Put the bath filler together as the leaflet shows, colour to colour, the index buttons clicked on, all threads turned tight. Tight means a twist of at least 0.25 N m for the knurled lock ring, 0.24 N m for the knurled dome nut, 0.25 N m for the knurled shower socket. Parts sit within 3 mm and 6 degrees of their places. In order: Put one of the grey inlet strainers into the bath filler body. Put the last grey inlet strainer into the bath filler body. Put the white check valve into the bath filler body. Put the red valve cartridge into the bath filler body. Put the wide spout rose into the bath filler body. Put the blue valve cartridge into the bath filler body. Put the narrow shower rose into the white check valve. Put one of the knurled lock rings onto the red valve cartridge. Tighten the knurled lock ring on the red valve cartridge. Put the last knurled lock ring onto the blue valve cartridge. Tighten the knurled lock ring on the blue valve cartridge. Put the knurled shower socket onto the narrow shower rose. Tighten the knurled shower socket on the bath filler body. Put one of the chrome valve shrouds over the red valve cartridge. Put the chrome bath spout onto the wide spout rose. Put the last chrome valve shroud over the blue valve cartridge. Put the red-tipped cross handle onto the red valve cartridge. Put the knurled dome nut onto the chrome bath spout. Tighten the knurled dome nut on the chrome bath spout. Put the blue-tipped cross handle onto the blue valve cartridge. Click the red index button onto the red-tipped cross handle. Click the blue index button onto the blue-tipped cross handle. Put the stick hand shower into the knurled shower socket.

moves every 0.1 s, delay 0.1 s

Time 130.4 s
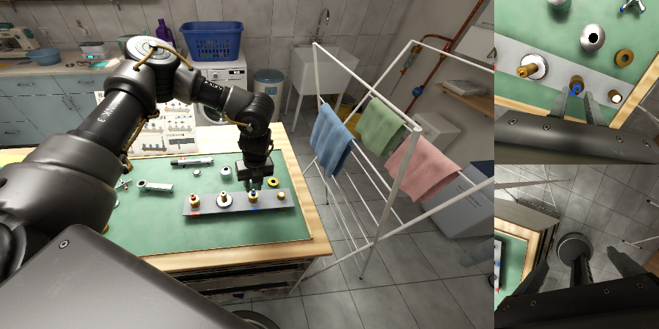C546 R598584263500600499564500423110e623482214 L505633349500600500598500521030e450537354

L474490508
L463496511
L453498513
L447498514
L445499513
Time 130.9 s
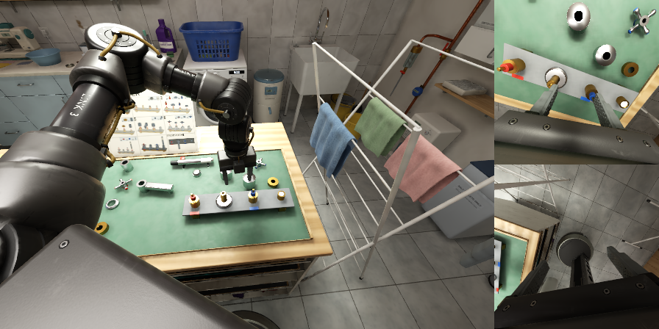C546 R598584263500600499564500423110e623482214 L489627354500600500598500521068e434533354

L445501512e448500488
L445501511e449501485
L444501509e449504482
L443503507e449505479
L444506505
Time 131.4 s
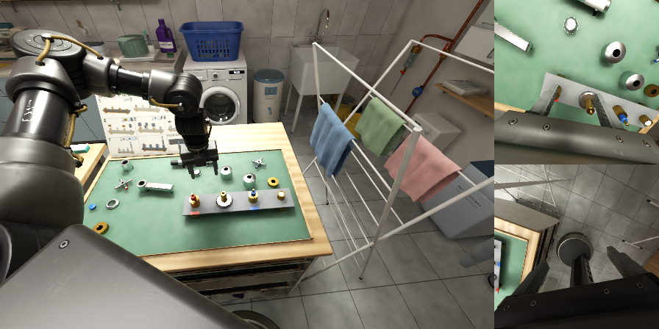C546 R598584263500600499564500423110e623482214 L460627360500600500598500521068e405534347

L444509504
L444511501
L444512499
L445512497
L445513494
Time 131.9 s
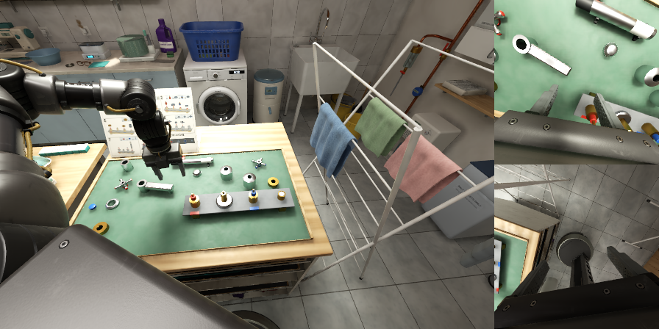C546 R598584263500600499564500423110e623482214 L430632362500600500598500521068e381541333

L446513493
L446514491500500500500
L446514489
L447514488
L448515487
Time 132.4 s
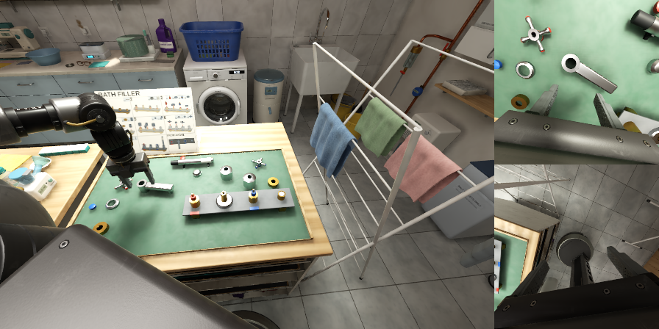C546 R598584263500600499564500423110e623482214 L401639358501600500598500521068e364551314

L449517487e482512469
L455519488e487507476
L462519489
L473515492
L482510495
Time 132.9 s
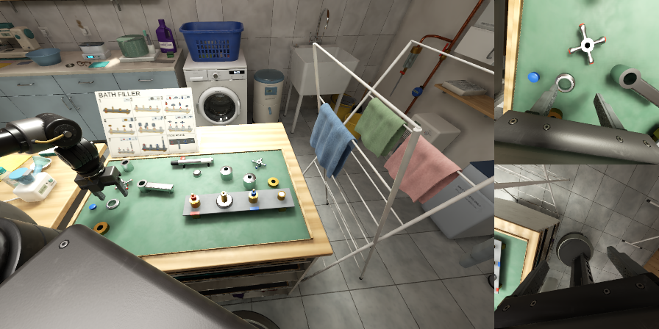C546 R598584263500600499564500423110e624482214 L376649351500600500598500521068e356557300

L492505498
L498502499
hold
hold
hold
L500506501
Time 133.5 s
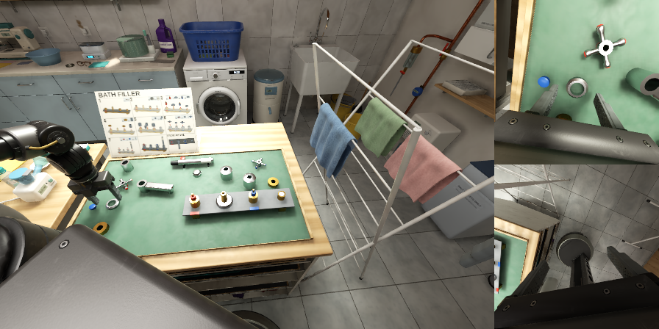C546 R598584263500600499564500423110e623482214 L371652350500600500598500521068e355558297

L500512501
L500514501
L500512500
L501509500
L501506500
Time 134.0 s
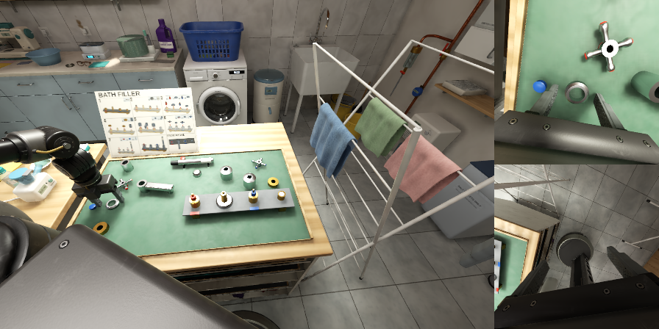C546 R598584263500600499564500423110e623482214 L371657350500600500598500521068e356557300

L500503499
hold
L500500500
L500500500500500500460
L500500500500500500460
L500500500500500500460
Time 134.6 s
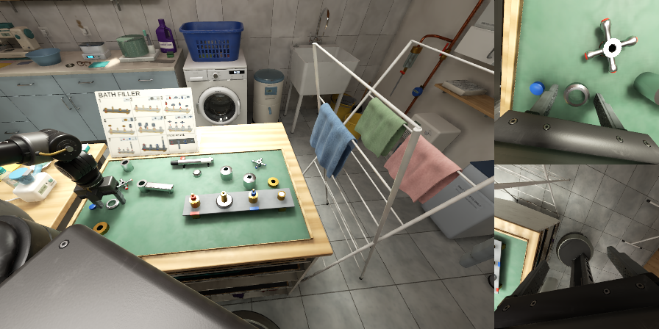C546 R598584263500600499564500423110e623482214 L371659350500600500598500521068e356557301

L500500500500500500460
L500500500500500500460
L500500500500500500490
L500500500500500500490
L500500500500500500490
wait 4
L502489500
L506479501
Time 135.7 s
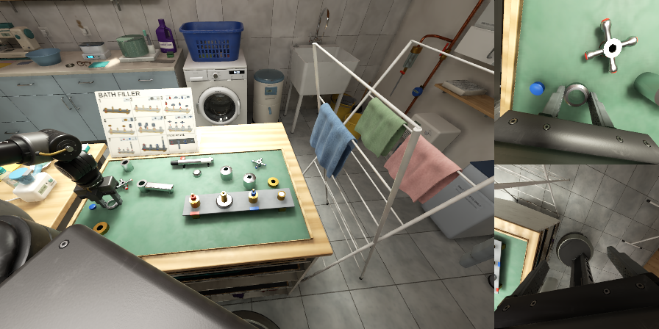C546 R598584263500600499564500423110e623482214 L371659350500600500598500521045e356557301

L514476502
L523478504
L535479507
L543480509
L549482510
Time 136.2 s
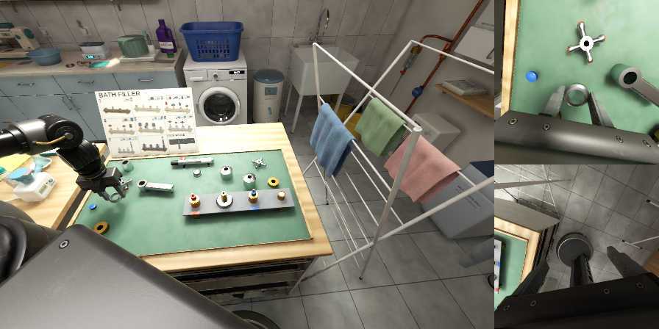C546 R598584263500600500564500423110e624482214 L381648352500600500598500521045e357556302

L552484510
L554486510
L554487509
L554488508
L555489507
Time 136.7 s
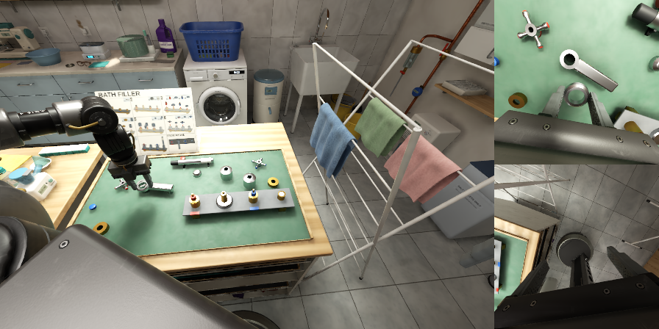C546 R598584263500600499564500423110e623482214 L408639357500600500598500521045e367552318

L555490506
L555489506e539482535
L554489504e542479533
L555489504e544477530
L556490502e548483528
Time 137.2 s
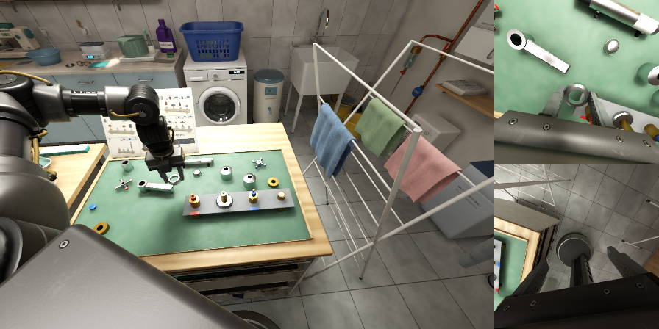C546 R598584263500600499564499423110e623482214 L437634360500600500598500521045e386545337

L555490501e549488525
L555491499e549491522
L554492498e548492518
L555493498e550494516
L555495496e551496513
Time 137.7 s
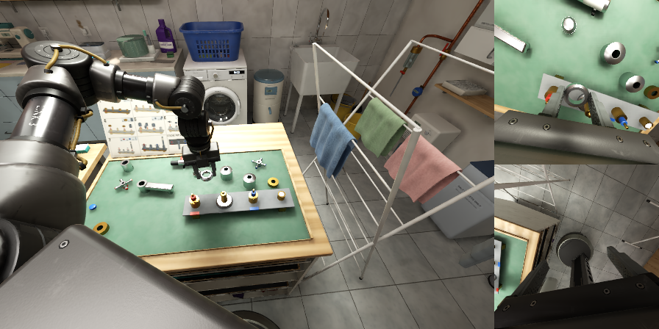C546 R598584263500600499564500423110e623482214 L467629360500600500598500521045e412537350

L556498495e552498511
L556501494e553501508
L555502493e556495503
L554503492e557492499
L552502492e552496497
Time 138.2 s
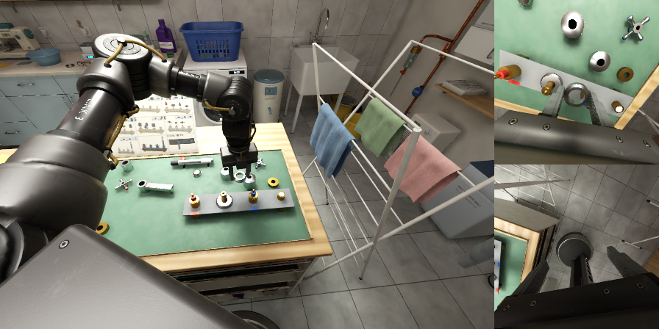C546 R598584263500600499564499423110e623482214 L496629357500600500598500521045e441536355

L550504492e549502495
L542510492
L535515493
L531520495
L529523495
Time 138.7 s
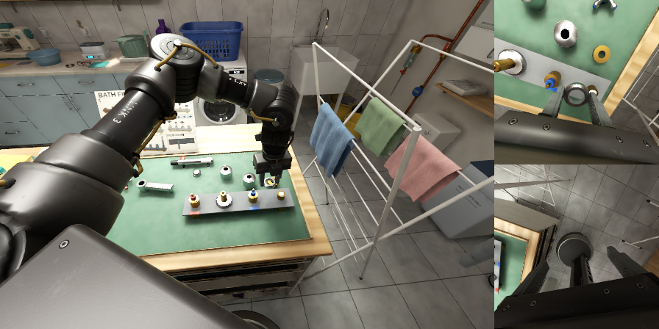C546 R598584263500600499564500423110e623482214 L520632353500600500598500521045e465537352

L522520496
L515514497
L508507499
L502502500
hold
